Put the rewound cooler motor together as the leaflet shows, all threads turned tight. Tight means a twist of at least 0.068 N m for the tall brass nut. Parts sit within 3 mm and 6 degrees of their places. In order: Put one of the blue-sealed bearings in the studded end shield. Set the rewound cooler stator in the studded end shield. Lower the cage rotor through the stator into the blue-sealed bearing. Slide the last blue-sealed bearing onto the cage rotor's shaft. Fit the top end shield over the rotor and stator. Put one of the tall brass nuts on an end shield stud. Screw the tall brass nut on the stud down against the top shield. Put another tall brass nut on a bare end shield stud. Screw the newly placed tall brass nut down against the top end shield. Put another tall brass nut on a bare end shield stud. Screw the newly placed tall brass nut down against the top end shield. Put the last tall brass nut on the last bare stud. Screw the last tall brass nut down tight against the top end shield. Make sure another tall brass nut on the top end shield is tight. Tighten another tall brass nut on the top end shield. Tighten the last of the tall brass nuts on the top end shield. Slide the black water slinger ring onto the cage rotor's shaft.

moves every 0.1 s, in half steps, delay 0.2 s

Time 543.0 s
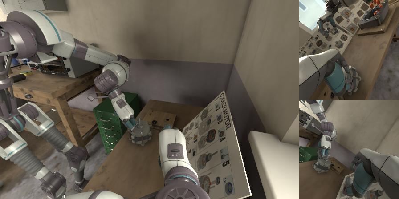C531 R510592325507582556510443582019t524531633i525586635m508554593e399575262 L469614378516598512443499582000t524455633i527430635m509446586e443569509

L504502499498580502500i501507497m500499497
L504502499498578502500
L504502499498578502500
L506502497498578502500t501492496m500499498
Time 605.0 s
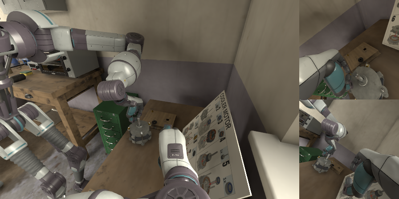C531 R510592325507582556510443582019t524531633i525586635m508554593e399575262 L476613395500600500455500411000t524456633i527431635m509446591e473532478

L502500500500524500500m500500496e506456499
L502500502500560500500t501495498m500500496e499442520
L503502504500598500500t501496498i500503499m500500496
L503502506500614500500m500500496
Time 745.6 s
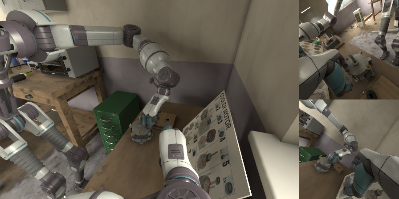C531 R510592325507582556510443582019t524531633i525586635m508554593e399575263 L497614383500600502551498586003t524459633i527425636m509446593e468522494

L500500502498436500500
L500498500498454500500
L498500500498478498500
hold
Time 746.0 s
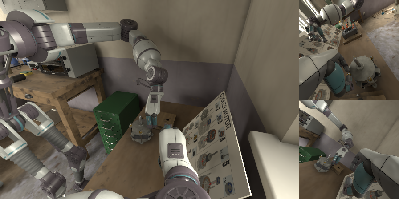C531 R510592325507582556510443582019t524531633i525586635m508554593e399575263 L497614383499600501504499600003t524459633i527425636m509446593e463514503

L500500500500500500500
hold
hold
L502498500500500498500i500501500
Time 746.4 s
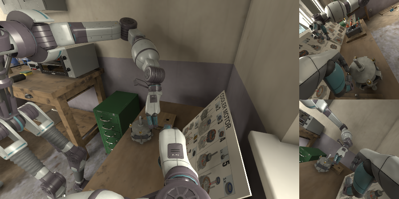C531 R510592325507582556510443582019t524531633i525586635m508554593e399575263 L497614384500600501499499600003t524459633i527425636m509446593e462512505

L504496499500498498500t500496500i500504500
Lt500495500i500505500
Li501505500
Lt500496500i501505500
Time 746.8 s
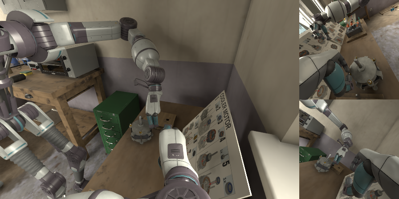C531 R510592325507582556510443582019t524531633i525586635m508554593e399575263 L498614383500600501498499600000t524457633i527427636m509446593e462512505

Lt500501500i500501500
L500500502t500498498i500503497m500500499
Li500503497m500500497
Lt500497499i501505498
Lt500496499m500500497
Li501506498m500500497
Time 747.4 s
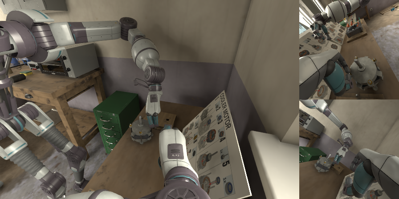C531 R510592325507582556510443582019t524531633i525586635m508554593e399575263 L498613383500600501498499600000t524455633i527430635m509446591e462512505

Lt500495498i501506497
Li501507497m500500498
Lt501494497
Li502508496m500500499
hold
Lt501492496i502509495m500500498
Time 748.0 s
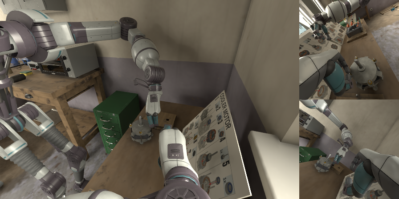C531 R510592325507582556510443582019t524531633i525586635m508554593e399575263 L498613383500600501498499600000t525454633i528431636m509446587e462512505

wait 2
Lt500491495i501510494m500500499
hold
Lt501490495i502511494m500500499
hold
Lt502488494i503512493m500500499
hold
Li502513492m500499498
Lt501487493i501514492
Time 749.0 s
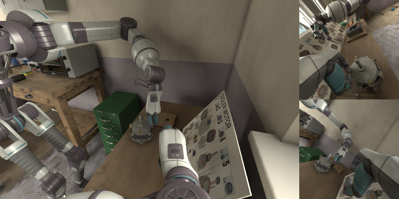C531 R510592325507582556510443582019t524531633i525586635m508554593e399575263 L498613384500600501498499600000t525454633i529431636m509446584e462512505

hold
Lt501486492i498515491m500500499
hold
Lt504485491i497516490m500500499
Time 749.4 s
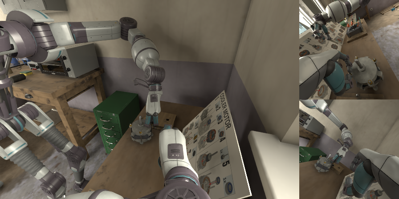C531 R510592325507582556510443582019t524531633i525586635m508554593e399575263 L498613384500600501498499600000t524454633i536432636m509445582e462512505

L502502502500508500500
L502502500500516500500t504483490m500500499
L502504500500520500500
L500504500500520500500e503512495
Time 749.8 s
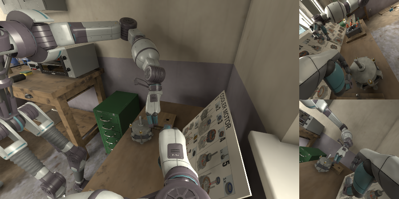C531 R510592325507582556510443582019t524531633i525586635m508554593e399575263 L498613384500600501501499600000t524455634i528431636m509445581e462512505

L500504500500520500500t503481489i503517489m500500499
L500504498500520500500
L502504498500520500500
L502504500500520500500
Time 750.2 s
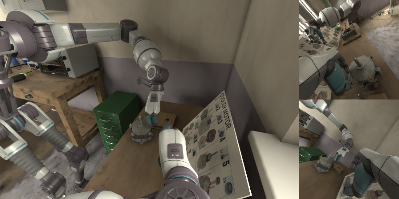C531 R510592325507582556510443582019t524531633i525586635m508554593e399575263 L498613383501600500513499599000t525455634i528431636m509445580e463515504

L500504500500520500500
L500504500500520500500
L500504500500520502500e510506482
L500504500500520502500
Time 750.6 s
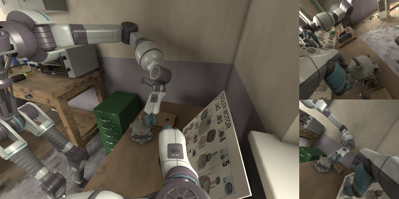C531 R510592325507582556510443582019t524531633i525586635m508554593e399575262 L498613383501600500528500596000t526455634i527431636m509445580e464518502

L500504500500518500500
L500504500500514500500
L500504500500510500500
L500504500500510500500
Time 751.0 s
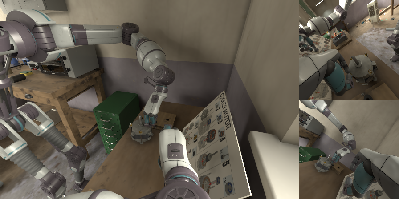C531 R510592325507582556510443582019t524531633i525586635m508554593e399575263 L498613383500600500539500592000t527455634i527431636m509445580e465519499

L500504500500510500500
L500504500500512500500
L500504500500518500500
L500504500500526500500
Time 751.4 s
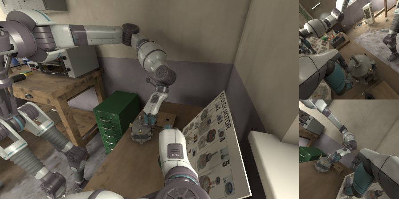C531 R510592325507582556510443582019t524531633i525586635m508554593e399575263 L497613383500600500546500589000t527455634i527431636m509445580e466520498

L500504500502530500500e514504472
L500504500502530500500
L500504500500530500500
L500504500500530500500
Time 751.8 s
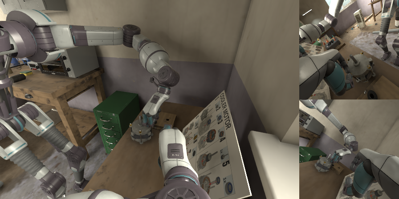C531 R510592325507582556510443582019t524531633i525586635m508554593e399575263 L497613382500600500559500581000t527455634i527431636m509445580e467522494

L500504502500530500500t499481489i504518489m500499499e512502474
L500504500502528500500
L500504500502520500500
hold
